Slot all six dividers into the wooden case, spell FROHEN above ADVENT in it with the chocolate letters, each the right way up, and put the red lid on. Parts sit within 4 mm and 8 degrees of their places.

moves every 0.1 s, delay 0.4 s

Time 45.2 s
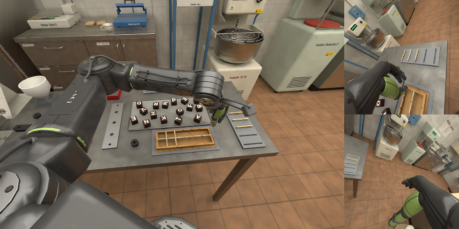C547 R632537266500600500544500590096t515488623i521606624m504606625r487607622l472604602e625537187 L542602338498600497442496419014t515467624i524439625m506439626r490460566l478461559e454555338 E527547

L531513506501478500500
L520515504501485500500
L511512503501491499500
L504507502
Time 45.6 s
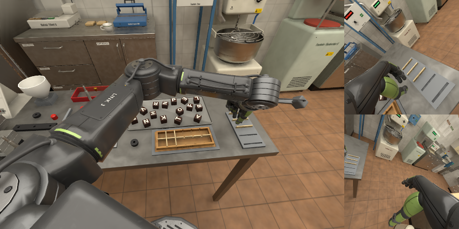C547 R632536266500600500544500590096t515488623i521606624m504606625r487607622l472604602e624537187 L564604342499600499485498401014t515467624i524439625m506439626r490460566l478461559e484555331 E527547

L499504501
hold
hold
hold
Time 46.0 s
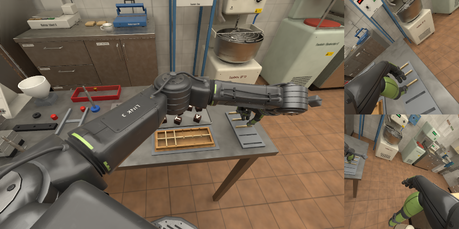C547 R632536267500600500544500590096t515488623i521606624m504606625r487607622l472604602e624537187 L574610344500600500510500400014t515467624i524439625m506439626r490460566l478461559e499558322 E527547

hold
hold
hold
hold
